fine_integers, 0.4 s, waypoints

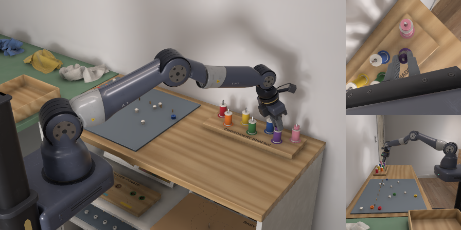R 699 -398 87, 30 -19 -94, -52 -85 1, 19. Base. Camera -700 -991 1009, 69 52 -51, 59 -80 -3
69868,-39788,8732,28830,-8096,5183,1892,0,0,0

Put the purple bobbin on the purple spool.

69877,-39767,8692,28832,-8095,5175,3092,12,-11,5
